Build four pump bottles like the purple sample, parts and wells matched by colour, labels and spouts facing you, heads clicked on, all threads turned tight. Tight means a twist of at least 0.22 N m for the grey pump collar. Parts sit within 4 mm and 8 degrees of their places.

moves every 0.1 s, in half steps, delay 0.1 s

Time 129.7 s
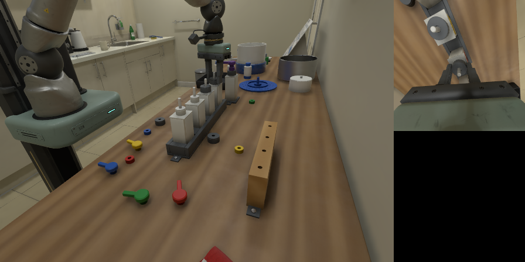C529 R513553435500600501443500582034e438446416

R498502500500612502500
R500502500500614502500
R500502500500614502500
R500502500500612502500
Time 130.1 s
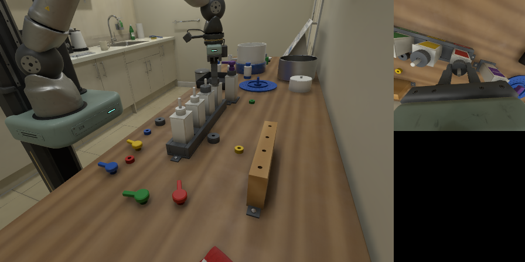C529 R513553434500600501525499597034e437446422

R498502500500612500500
R498502500500612500500e493502539
R500502500500612502500
R500502500500612502500
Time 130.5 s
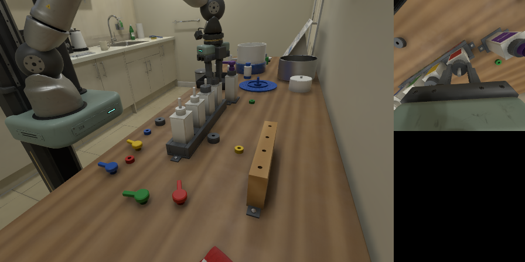C529 R513553435500600501590500544034e436446430

R500502500500614500500
R500502500498614500500
R500502500498612502500
R500502500500612502500
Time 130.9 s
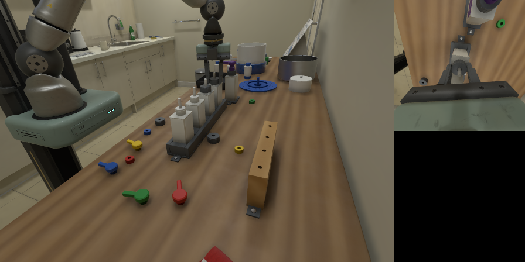C529 R513553435500600501592500461034e435447437

R498502500500612502500
R498500500498604502500
R498500500498592502500
R500500500500562502500
